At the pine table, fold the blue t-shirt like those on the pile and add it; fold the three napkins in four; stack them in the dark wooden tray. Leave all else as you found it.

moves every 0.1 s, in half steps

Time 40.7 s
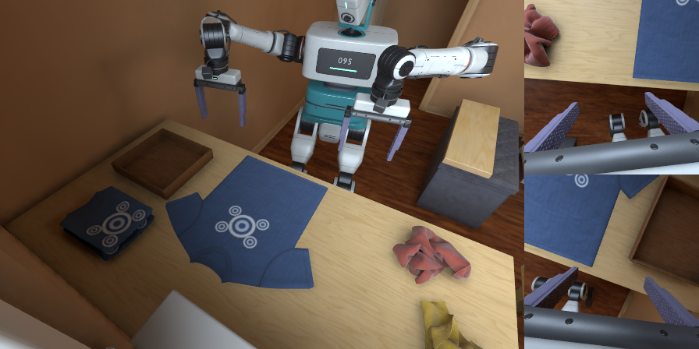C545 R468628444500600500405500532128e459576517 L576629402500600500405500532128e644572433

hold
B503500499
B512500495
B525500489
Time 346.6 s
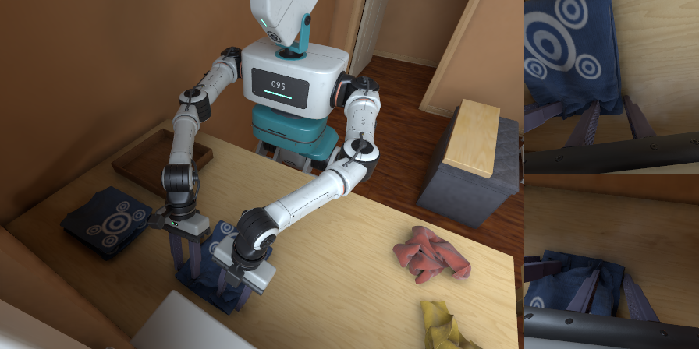C545 R452668330496593463412515545047e450605430 L481668312474596487583515447046e556605368

hold
hold
R503506499499498497491 L498506504502500501492
R506506497499498497483 L495506504504502502484
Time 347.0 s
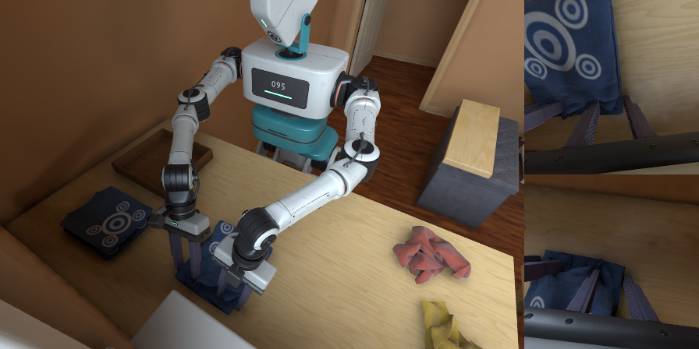C545 R452668330497593462412516545047e449605430 L480668312473595487583516447046e557605368

R510506494498498495500 L492506507504502505500
R513506493496496491475 L486506509505502507476
R513508493494496490500 L486508509508504511500
R508506493493496487490 L490506506508504511490
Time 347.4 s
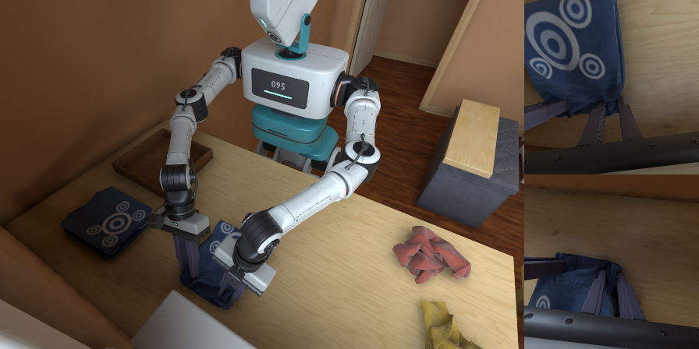C545 R454668328503591459412522542017e448606431 L478668313467594491581523446020e557606368

R507506495493494487500 L494506503510504512492
R505506496493494487497 L494506503509504514500
R505506498496496491500 L496506503
hold
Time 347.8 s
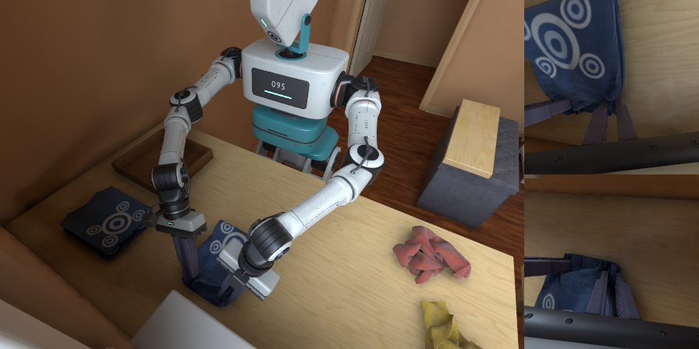C545 R455668328511589456413530538014e443608433 L478668314460592496578531445015e560608367

hold
R503508499500500500493 L497508501502500501492
R503508499500500500493 L497508501502500501492
R497508501501500498495
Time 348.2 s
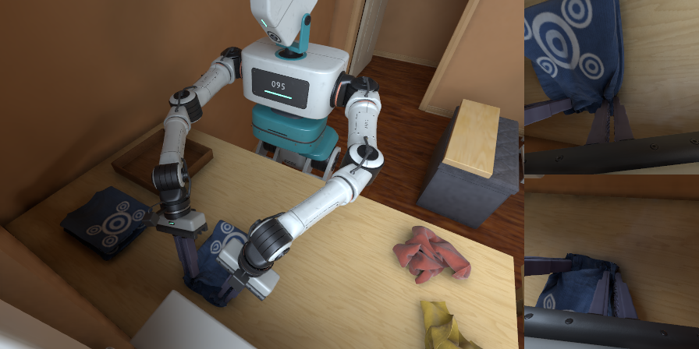C545 R455668328512589455413531538009e442608433 L477668314460591496578532445008e559608367

R498508499503500499495
R500508500502500501495
hold
L500508500
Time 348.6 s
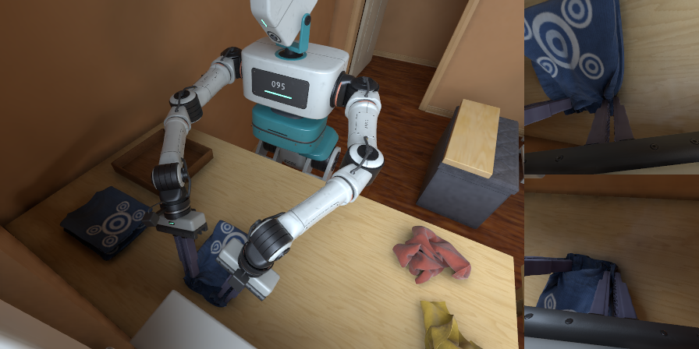C545 R455668328512589455413531538008e442608433 L477668314460591496578532446008e559608367

hold
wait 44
R497502501 L502502501
R498496504 L504494502
R499484506500500500500 L505484503497500501500e517484493
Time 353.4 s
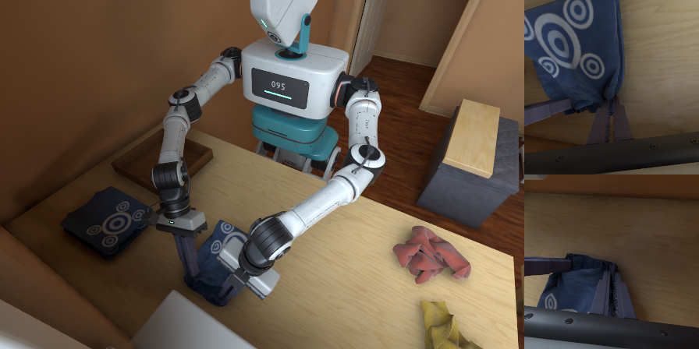C545 R455667328512589455413531538007e442608433 L478667314460592496578532445007e560608367

R500472509499500502500 L506472506495500502500
R503466511 L507466508
R504468509497500501500 L507466508496500503500
R506466510 L506466510495500504500
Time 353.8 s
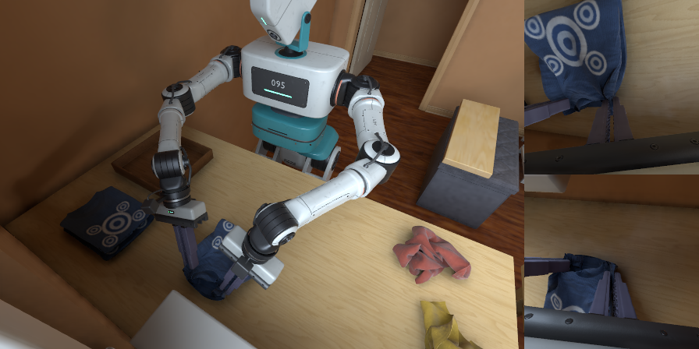C545 R456660330511588454413531538007e437604435 L479660316458591493577531444007e567604366

R507468513 L508468511496500503500
R507468513 L508468511496502503500
R504470514499500502500 L508468511496502503500
R507474513 L508474511496500503500
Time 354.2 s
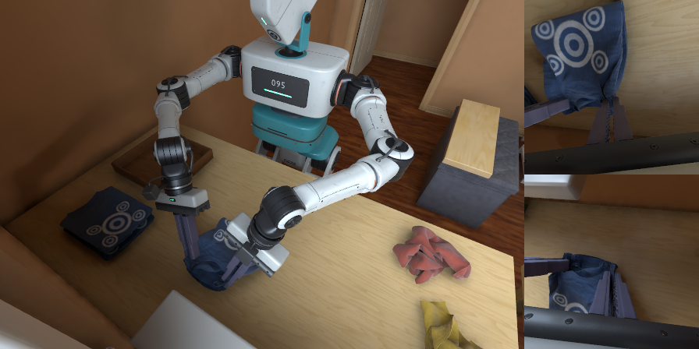C545 R457653333510588453412530538007e433600437 L481653319457589490576531443007e573601365

R506480510 L506480510
R505486507 L504486509499500502500
R503490506 L504490505
L502494501
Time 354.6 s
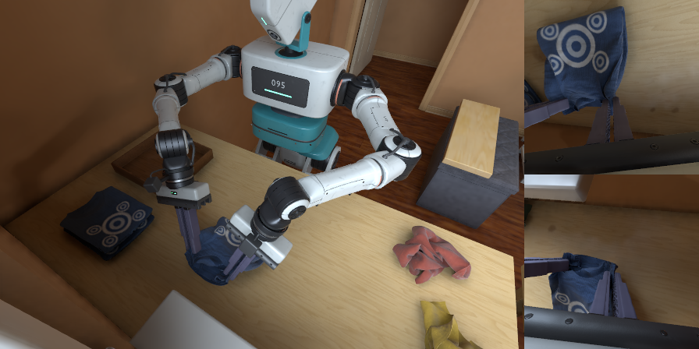C545 R458650335510588453412530538007e432598438 L482650320456589489576531443007e576600365

hold
hold
hold
L499502502498500499500
hold
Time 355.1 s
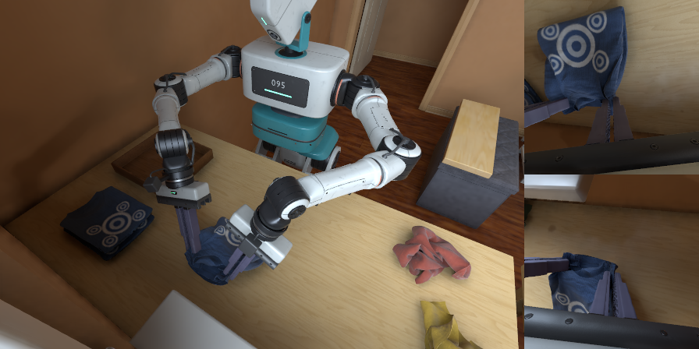C545 R458650335510588453412530538007e432598438 L482650320456589489576531443007e576600365

hold
hold
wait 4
R503494504 L503494504
R505486507 L507486508499500502500
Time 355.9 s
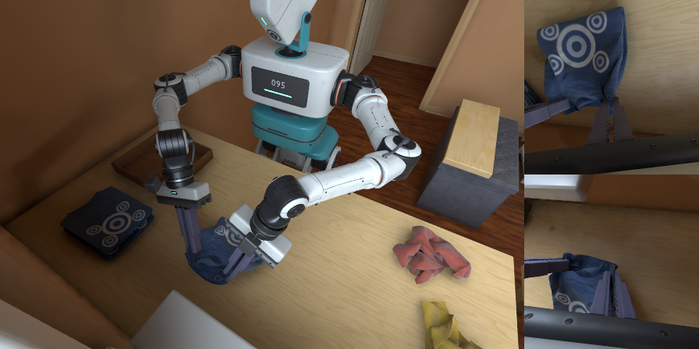C545 R458650335510588453412530538007e432598438 L482650320456589488576530443007e577599365

R509476514 L510476515
R510470519 L512468520496500503500
R511466522 L511464522
R514464521 L514464521497500501500
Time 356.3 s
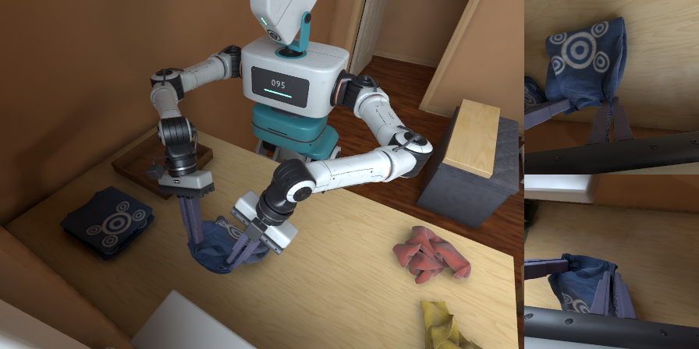C545 R460643339510588453412530538007e429595441 L484643325454588486576530442007e582597365

R514464521 L514466521497502501500
R512466520 L514464521496502503500
R510464519 L512464520496500503500
R513464518 L510464519
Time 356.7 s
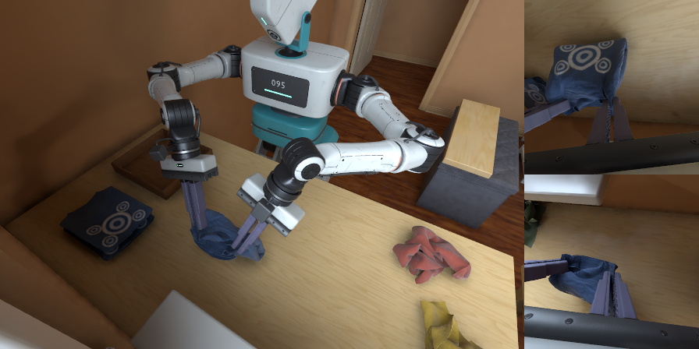C545 R463635343510588453412530538007e427591443 L487635329453587484575530441007e587594366

R512464520500498500500 L510462519497500501500
R510464519499498497500 L512464520497500501500
R511464517 L513464518497500501500
R511464517 L513464518496500500500
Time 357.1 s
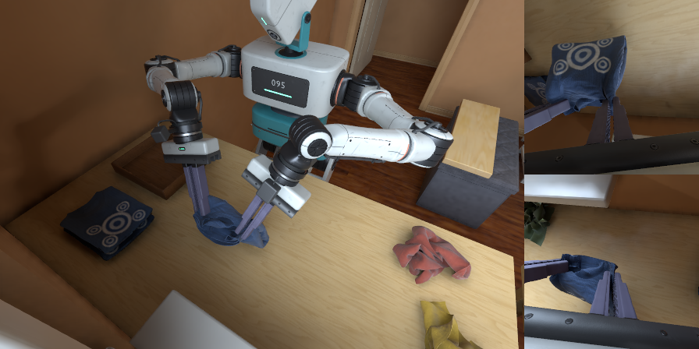C545 R466627347511587453412531537007e426587445 L489627333452586482575529441007e591591367

R513464518498498499500 L510462519
R510462519 L508462518498498499500
R508462518499500497500 L509462516496498498500
R510460515 L509462516496500500500
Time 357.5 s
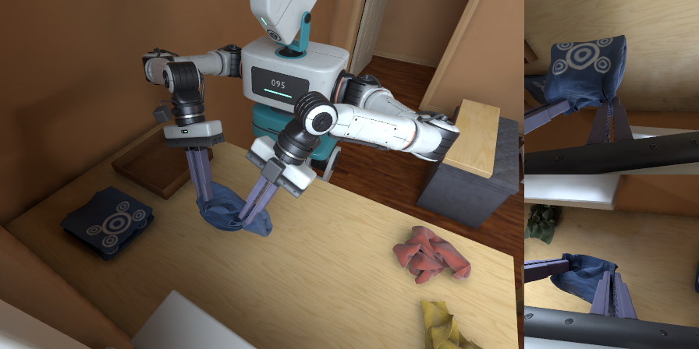C545 R468619351512587452413533536007e425583447 L492618337453586479576527441007e592587368

R509460514500498496500 L509460514496500500500
R508460511501498494500 L508460511496498498500
R504466509501498494500 L504466509496498498500
R505472507 L503472506496498498500
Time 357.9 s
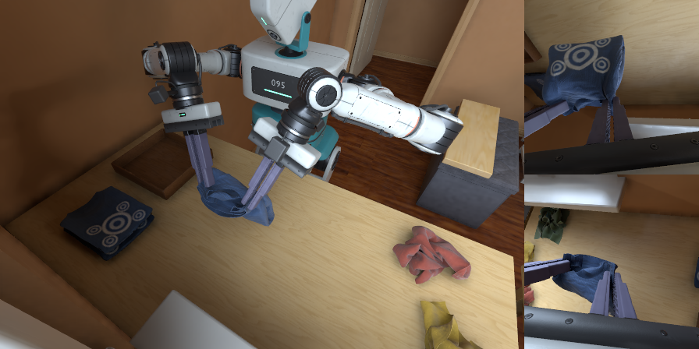C545 R470610354516587453413536535007e425580447 L493610340454585475577524441007e592583369

R503480504502498496500 L502478505
R501486503 L501486503
L500494500
L500498500498500499500
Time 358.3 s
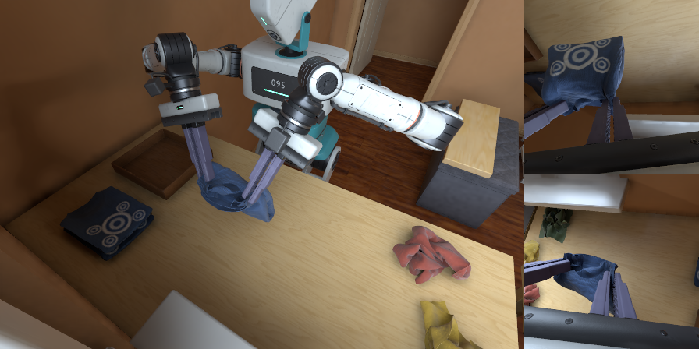C545 R470607355518587454414537535007e426578447 L494607341454585474577523441007e591582369

hold
R500498500
hold
hold
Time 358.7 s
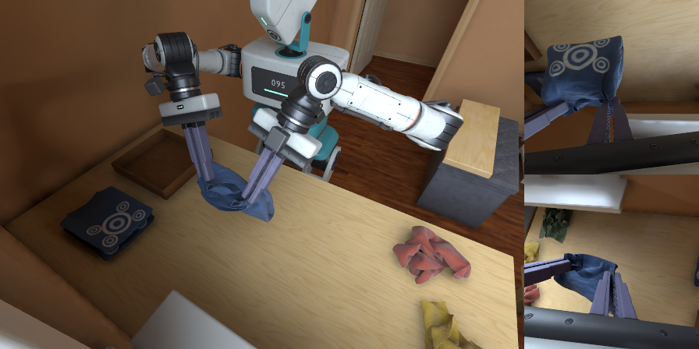C545 R470607355518587453414536535007e426578447 L494607341455585474577523441007e591581369

hold
hold
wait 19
B500500498
B500500491
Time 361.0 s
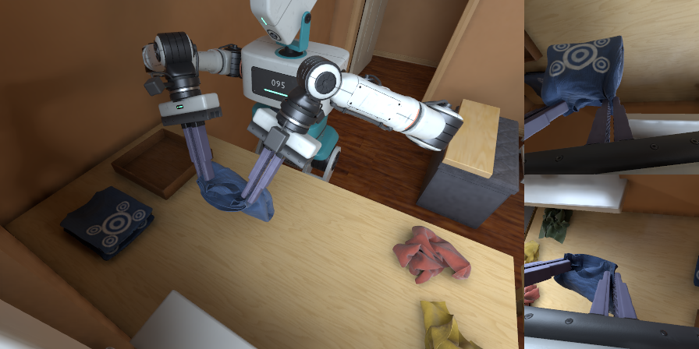C545 R469607355517587453414536535007e426578448 L493607341455585474577523440007e591581369

B500500479
B500500465
R497500501 L497500501 B500500453
B500500443
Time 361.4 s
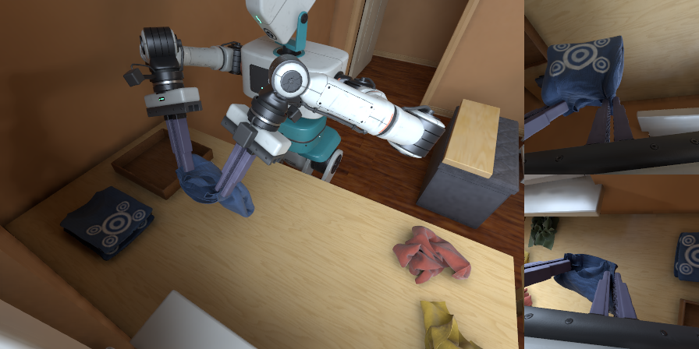C545 R454607363512587452419536545007e423578458 L476607347452585480569523431007e579581364

R499500502 L497500501 B500500435
R499500502 B500500430
R499500502498502499500 B500500428
R499500502 B500500428
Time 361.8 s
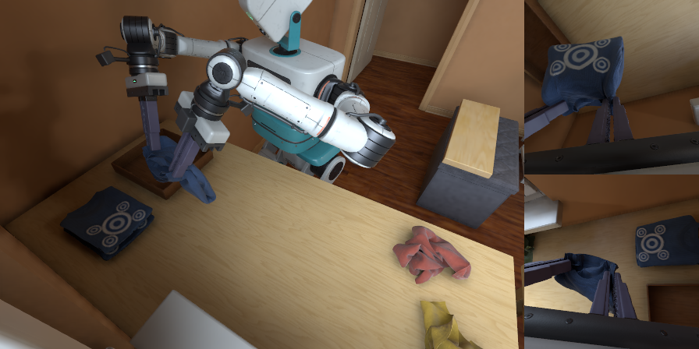C545 R430607384501586449431537562007e419578483 L447607362449585490553523418007e552581357

B500500431
B500500436
R503500499503500499500 B500500443
B500500453
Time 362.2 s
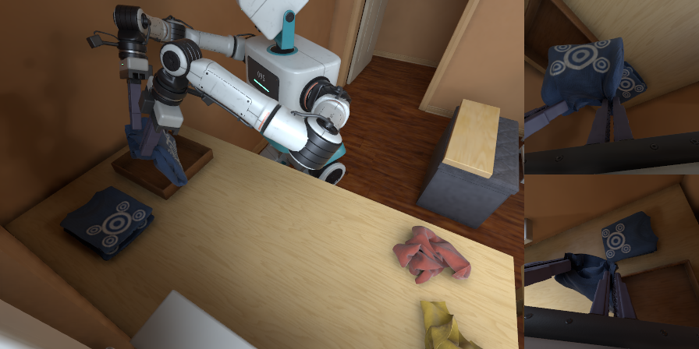C545 R413607405492587451444537574007e421579505 L426607381448585500536522410007e526581355

B500500464
L503498499 B500500477
R501500498 B500500490
R502500496 L502500496
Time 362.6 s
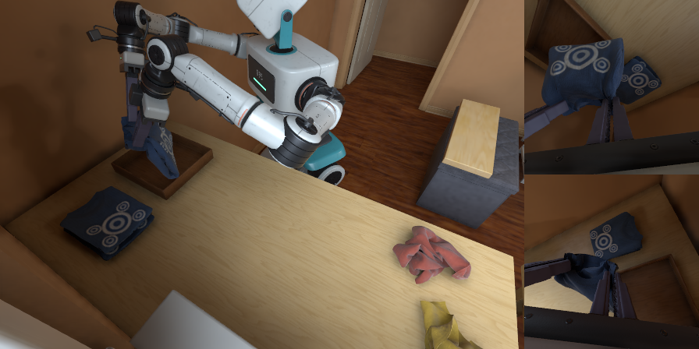C545 R408607412489587451448537577007e424578514 L420607387448585503531522408007e517581356

hold
hold
hold
hold
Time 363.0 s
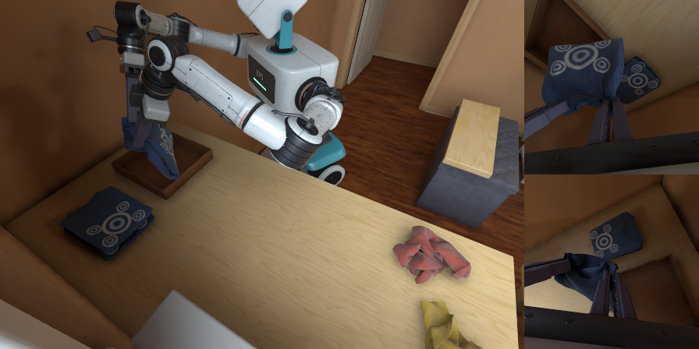C545 R409607412489587451448537577007e424578513 L420607387448585503531523408007e517581356

R498500495499504497500 L495500493498502499500
R496500491497508496500 L489500487494506499500
R493502483495514493500 L480502478489510499500
R492502477492518489500 L474502472488514498500
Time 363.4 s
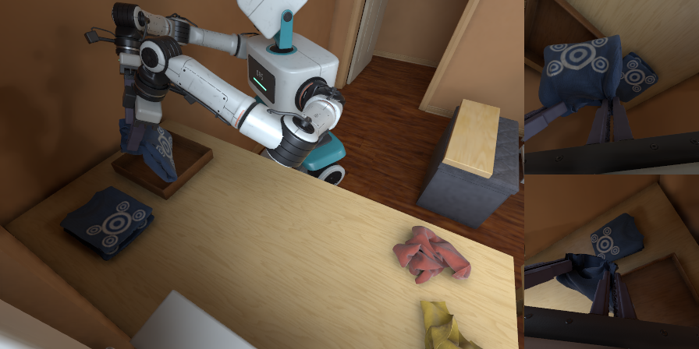C545 R407607409489586450456541580007e424579512 L417607383449586502526517405007e515581357

R490502476492520489500 L470502468488514498500
R488502476492520489500 L470504468486514497500
R491504475492520489500 L470504471486516497500
R491504475492522489500 L469504472485516499500
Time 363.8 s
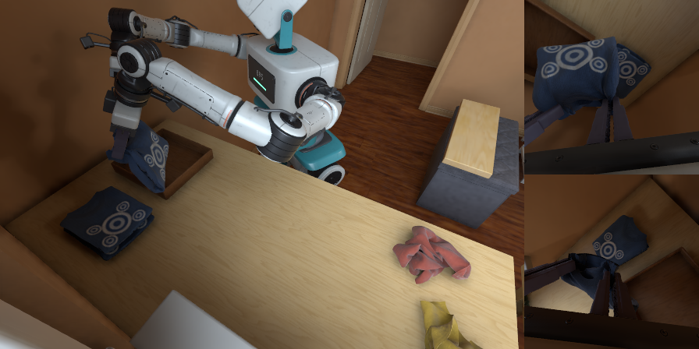C545 R405608403488584447473549583007e425579508 L410608376451587499514507401007e510580360

R489504474492522489500 L470506471485514499500
R490506472492520489500 L469506472485514499500
R490506472492520489500 L469506472488514498500
R491504475492520489500 L469506472488514498500
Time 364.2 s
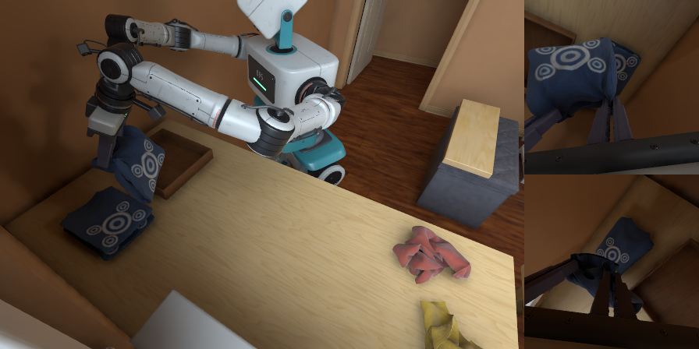C545 R403609397487582444490555583007e426581504 L403609370453588495503496400007e504580363

R491504475491520491500 L470506475486514501500
R491506475490522493500 L471506478486514504500
R491508475489522494500 L472508476488514505500
R491510475489522494500 L471512478488516505500
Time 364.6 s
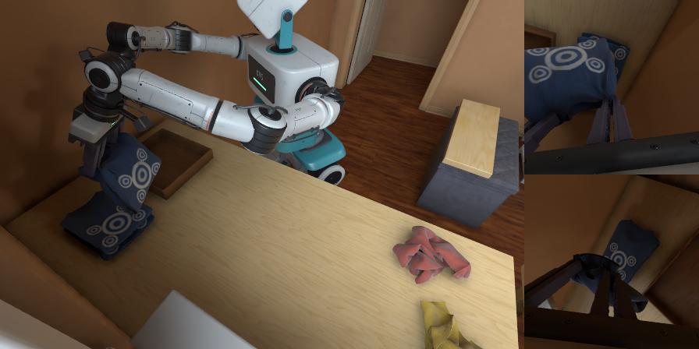C545 R401610391482579441507561579007e427582501 L397611364450586492492486401007e501581366

R491514475489522494500 L471512478490516506500
R491514475489522494500 L473514479490514506500
R494514474490520493500 L472516480488514505500
R493516476490520493500 L471516482488516505500
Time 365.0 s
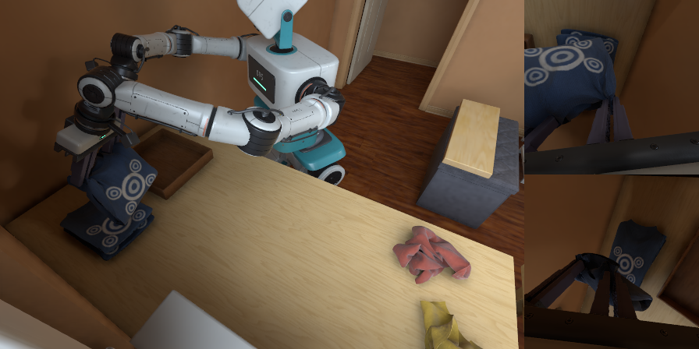C545 R399614386476575439523566572007e428584498 L391614360446584491481478404007e498583367

R491518475491522495500 L471518482490516506500
R494520474491522495500 L472520480490514506500
R494518477491518495500 L477516483490512506500
R494514481491514495500 L481512490491510504500
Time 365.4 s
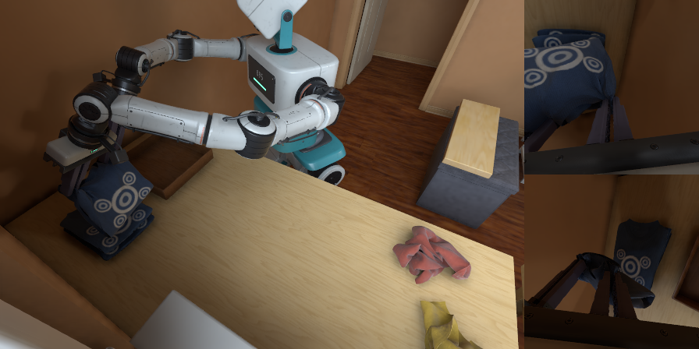C545 R398618381470573438534568564007e429586495 L386618356443582491473471408007e496586368

R495508488495512497500 L486510492494508503500
R496506491497508496500 L489506494496504503500
L496502495499502502500
hold
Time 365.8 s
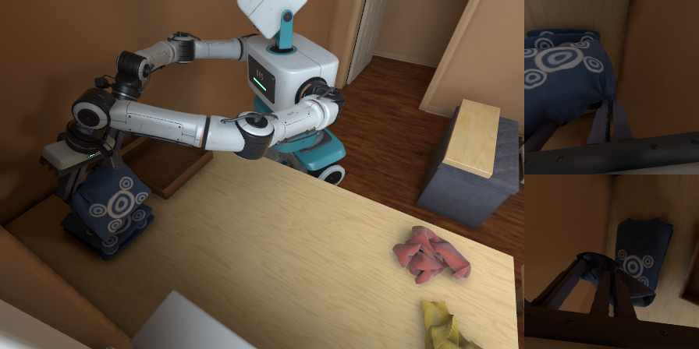C545 R397619378468572438540569560007e430586493 L383619355441580491469468411007e495587369

L500500500
hold
hold
hold
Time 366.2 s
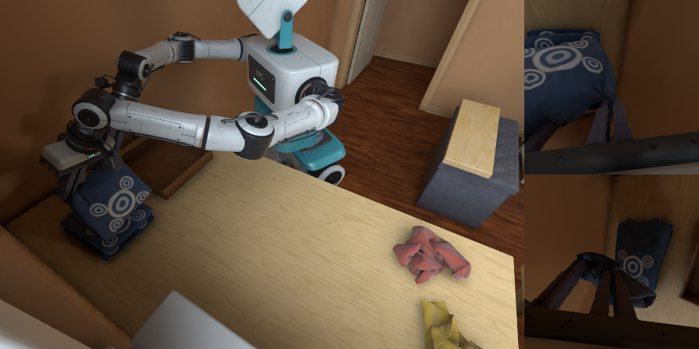C545 R397619379468572438540569560007e430586493 L383619355441580491469468411007e495587369

hold
hold
hold
hold
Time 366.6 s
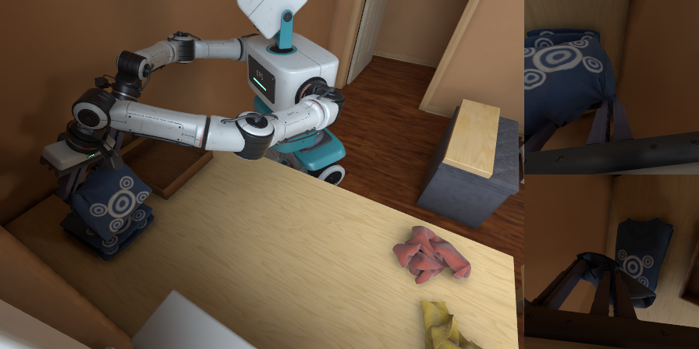C545 R397619379468572438539569561007e430586493 L383619355441580491469468410007e495587369

hold
hold
hold
hold
hold
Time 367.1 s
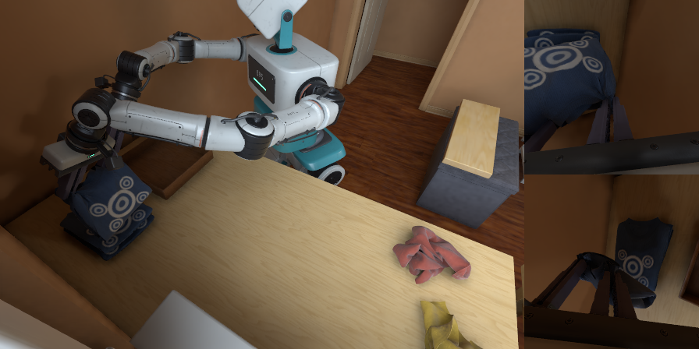C545 R397619379468572438539569561007e430586493 L383619355441580491469468410007e495587369

hold
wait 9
R496504498 L497504496
R492508494 L492508494
R488516489499502502500 L487516491499500502500
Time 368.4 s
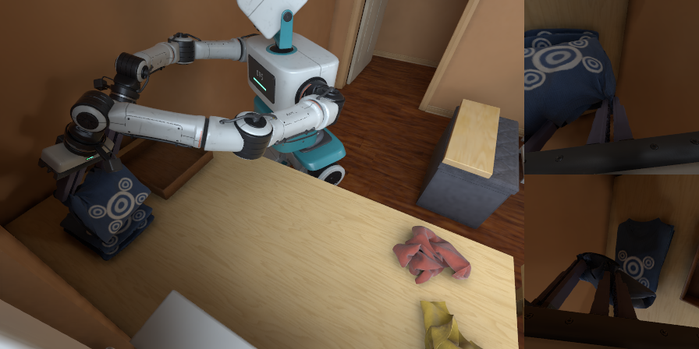C545 R396620378468572438539569560007e431587492 L382620354441580491469468410007e494587369

R486522488501502503500 L483522489498498504500
R486526492 L484526492500498504500
R487526500 L487528500
R486528506 L487528502500500504500
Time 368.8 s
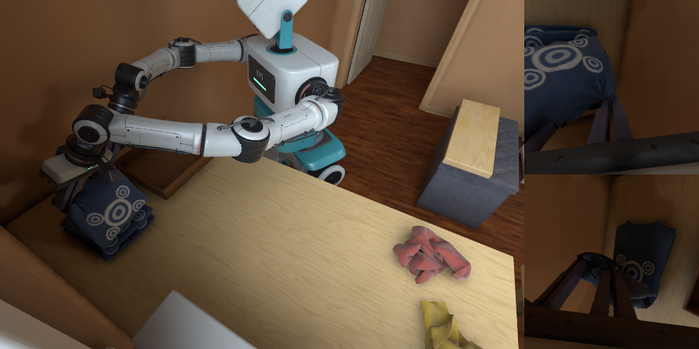C545 R393626377467572439539569561007e431590490 L379627353439579491471467410007e493591370

R486528506497500501500 L486528506
R487528507 L486528506501498503500
R486528509 L486528509501498503500
R486528509 L486528509500500504500
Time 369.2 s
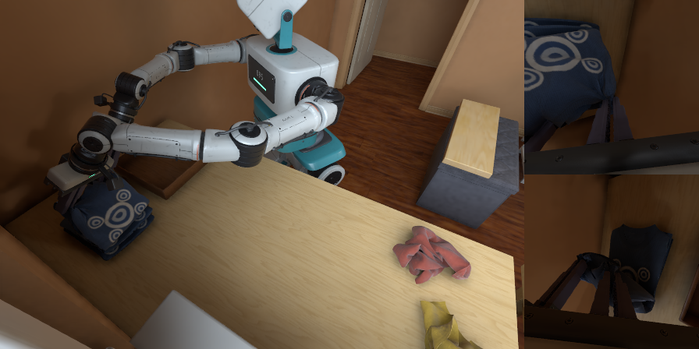C545 R390633378466571438538570560007e429593492 L376633354437577490472466410007e492594370

R486526509 L485528510
R486524509 L487524507501500503500
R489520508 L487518507
R493512505499500502500 L493514505
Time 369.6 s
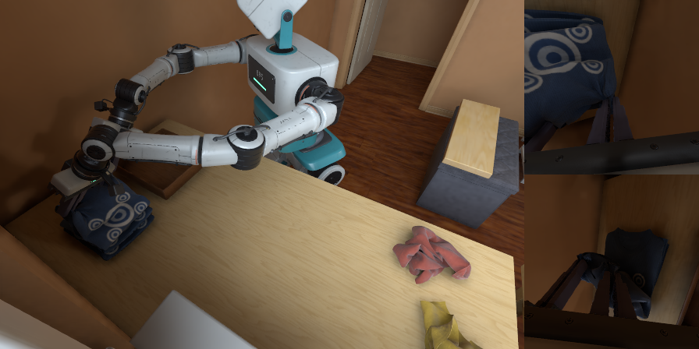C545 R387638380466571438538570560007e428596494 L373638356436576491473466410007e491597371

R494508503 L495508504
hold
R500502500 L498500499
hold
